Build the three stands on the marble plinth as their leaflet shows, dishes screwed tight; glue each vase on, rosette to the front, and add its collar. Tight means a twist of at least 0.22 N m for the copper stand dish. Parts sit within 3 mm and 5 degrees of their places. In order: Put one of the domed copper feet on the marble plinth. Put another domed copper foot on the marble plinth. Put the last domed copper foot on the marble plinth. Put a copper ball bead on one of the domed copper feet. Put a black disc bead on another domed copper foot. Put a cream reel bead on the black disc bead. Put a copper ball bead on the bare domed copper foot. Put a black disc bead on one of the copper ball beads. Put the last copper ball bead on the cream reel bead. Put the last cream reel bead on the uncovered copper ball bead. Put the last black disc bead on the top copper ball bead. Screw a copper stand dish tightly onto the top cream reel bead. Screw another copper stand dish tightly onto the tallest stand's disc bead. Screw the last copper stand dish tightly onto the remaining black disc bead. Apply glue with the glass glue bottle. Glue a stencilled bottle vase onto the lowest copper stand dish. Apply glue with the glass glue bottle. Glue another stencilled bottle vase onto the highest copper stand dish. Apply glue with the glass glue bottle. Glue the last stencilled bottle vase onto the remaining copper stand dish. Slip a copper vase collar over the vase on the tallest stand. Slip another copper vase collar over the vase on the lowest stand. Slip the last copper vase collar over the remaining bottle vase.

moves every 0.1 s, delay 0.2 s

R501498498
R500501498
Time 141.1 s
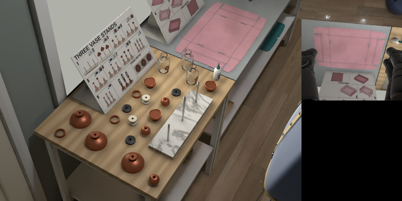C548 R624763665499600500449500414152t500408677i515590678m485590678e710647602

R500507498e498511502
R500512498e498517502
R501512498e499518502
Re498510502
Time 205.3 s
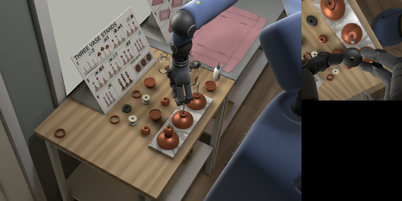C548 R530801529500600499533499406034t500470658i515527660m485527660e616675578

R516503504
R508504501
R503505499
R500506498
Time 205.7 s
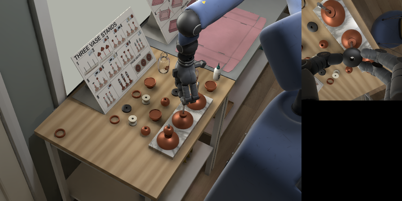C548 R537803531501600500533499406034t500470658i515527660m485527660e622677579

R499508498
R500515499
R500524498
R500530498
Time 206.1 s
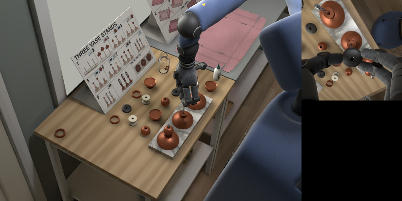C548 R537806531501600500533499406034t500470658i515527660m485527660e621680580

R500533498
R500533498
R500531498
R500525498
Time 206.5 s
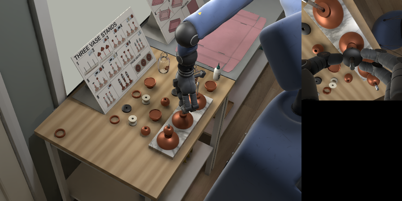C548 R537818531502600500533499406034t500470658i515527660m485526660e619687581

R500516498
R500508498
hold
hold
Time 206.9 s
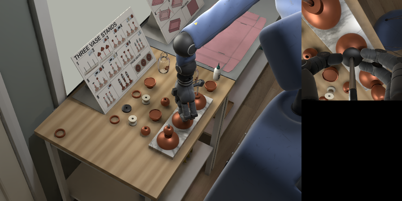C548 R537829531502600500533499406034t500470658i515527660m485526660e617696582

hold
Rt500506498i500496498m500496498
R500498498t500502500i500498500m500498500
Rt500499500i500501500m500501500
R498497498500501500500t500498500i500502500m500502500
R492493498500504500500t500497500i500503500m500504500
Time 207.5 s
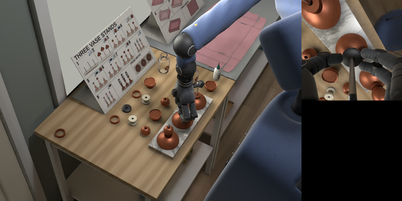C548 R537829531501600500533499406035t500469659i515527660m485527660e617696582

R482490498500508500500t500496500i500504500m500505500
R464495499500516500500i500505500m500505500e471499496
R449503501501524500500
R440508508501530500500m500502500
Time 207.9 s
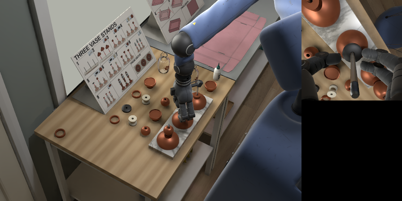C548 R532827531501600499525499403043t500466659i515531660m485531660e610695581

R442510519501533500500
R453511535501534501500e480515497
R464510547501533502500e492514499
R476508553501531502500e501512501
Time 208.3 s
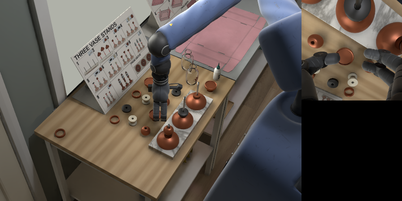C548 R508831537502600499481500402047t500464659i515534660m485534660e594700579

R484508551501529501500
R491506540501522501500
R495503528501514501500
R498500514502507501500
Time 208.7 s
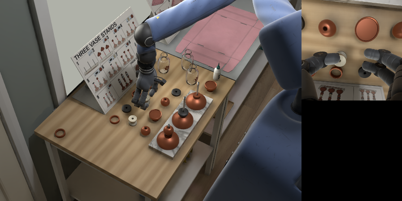C548 R499835558501600499442499419047t500464659i515534660m485534660e594704579

hold
hold
R502508499t500504500i500496500m500497500
R503517500t500501500i500499499m500499499
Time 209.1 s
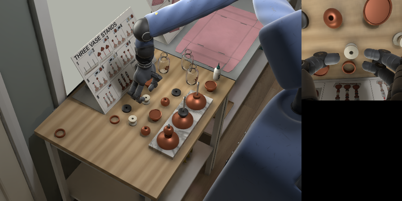C548 R498836563500600499434500425047t500464659i515534660m485534660e595705579

R502518500t500503499i500497499m500497499
R500511499t500502500i500499500m500499500
R500506498t500504499i500498500m500498500
Rt500501500i500501500m500500501
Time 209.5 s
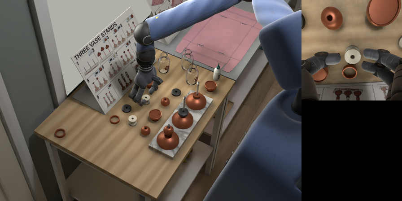C548 R499841564500600500434500424043t500466659i515532659m485532660e595709579

Ri500499500m500499500
hold
hold
hold
hold
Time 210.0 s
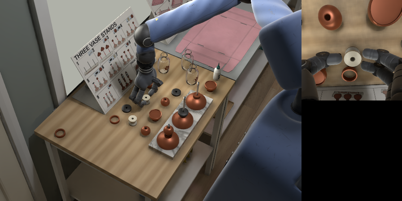C548 R499843564500600500435500424039t500468658i515530660m485530660e595710579

R499498499
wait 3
Rt500505500i500496500m500495500
hold
Ri500496500m500495500
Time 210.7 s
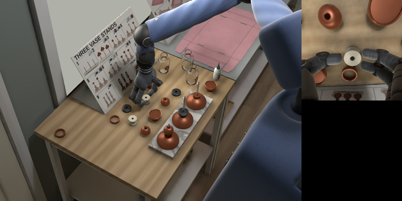C548 R498843564500600500435500424037t500469658i515529660m485529660e595710579

Rt500503500i500496500m500495500
Ri500496500m500495500
Rt500497500i500501500m500495500
Rt500499500i500499500m500500499
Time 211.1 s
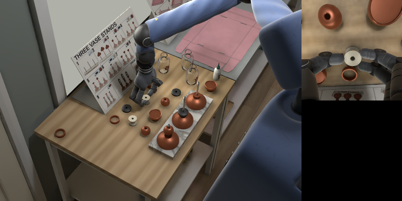C548 R498843564500600500435500424028t500473659i515525660m485523660e595710579

Rt500502498i500498499m500500499
Rt500505498i500497499m500500499
Rt500502499i500499500
R501492498t500502500i500498500m500498500
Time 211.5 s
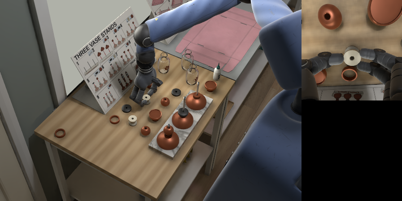C548 R498843564500600500435500424028t500473658i515525660m485522659e595710579

R503481496t500502500i500497500e504488501
R510470490t500503500i500496499m500497500
R522462481t500503499m500497499
R532456473t500504499i500496499m500497499
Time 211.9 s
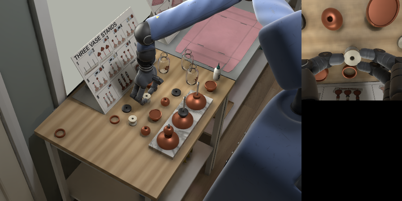C548 R500837562500600500435500424027t500473658i515524660m485522660e597705580

R537453469t500505498i500495498e532476504
R539453468m500496499e533475503
R538452468t500505498m500496498e532473501
R537454469t500506498i500494498e531475500
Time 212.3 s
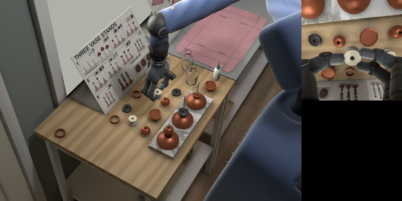C548 R515818550499600501435500424026t500474658i515524660m485521660e611695582

R535456470e529477499
R530463474e522477497
R523473481e515472495
R513483488e507476495
